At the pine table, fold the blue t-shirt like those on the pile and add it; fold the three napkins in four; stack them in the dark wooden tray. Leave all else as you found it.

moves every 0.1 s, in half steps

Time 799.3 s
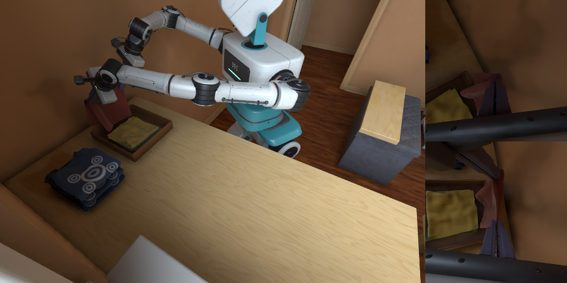C545 R399627461450586490438472573004e449579540 L377627436434567534460430560002e494590398

R504518497502496501500 L507518495498496499500
R510510494502494501500 L513510489499494497500
R516504491502494501500 L519502485499494497500
R517500489502494501500 L525500484499492497500
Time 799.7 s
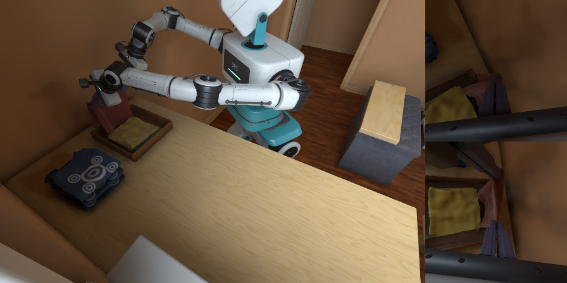C545 R402629460450586489435471570004e449580540 L380629434434568531456431558002e496588391

R517500489500494500500 L525502484499492497500
R517500489500494500500 L525500484499492497500
R517500489500492500500 L525502484497492496500
R517500489500494500500 L523502483498494495500
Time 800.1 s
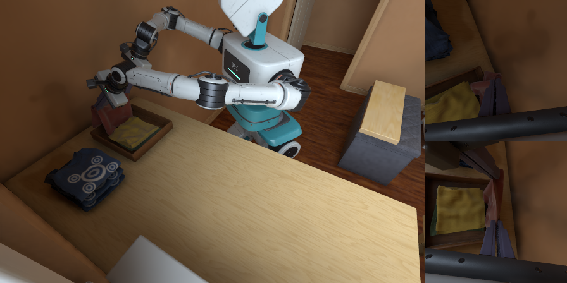C545 R406629457450586487431470567004e449580540 L386630430434570526451433556002e500583384

R519504490500496500500 L522502484498496495500
R521506486503496499500 L523506483498496495500
R519508485503496499500 L523508483500494496500
R518510487503498499500 L523508483499494497500
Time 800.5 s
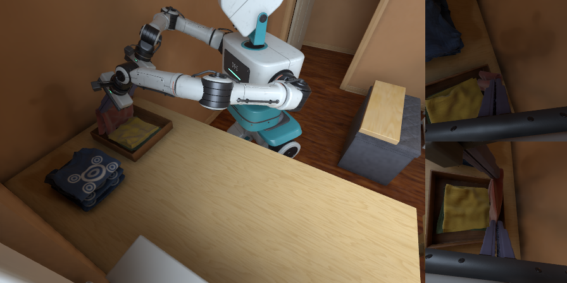C545 R410630454451586486430470564004e448579538 L391631426435572523447435554002e503580379

R520510488502498501500e499492488 L522510484497496496500
R520512488504498502500 L521514486498498495500
R518514487 L521514486499498493500
R518516487502500501500 L519516485497498494500e507490495
